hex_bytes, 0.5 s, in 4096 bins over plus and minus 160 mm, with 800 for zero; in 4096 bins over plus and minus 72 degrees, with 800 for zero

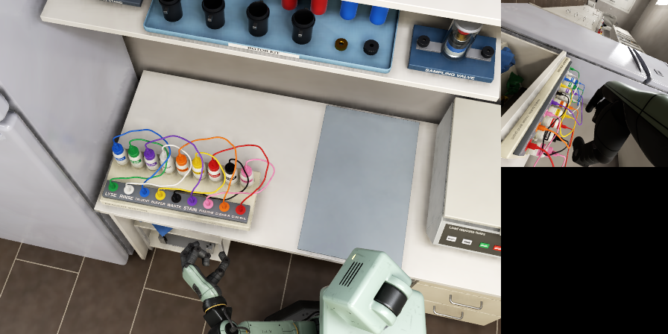R -146 1601 458, 30 25 92, -93 -16 34, 38, tips 19 17 138, 20 96 140, 8 52 90, -13 49 80. Base. Camera 2530, -2 91 41, 100 2 0

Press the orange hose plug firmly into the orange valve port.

done
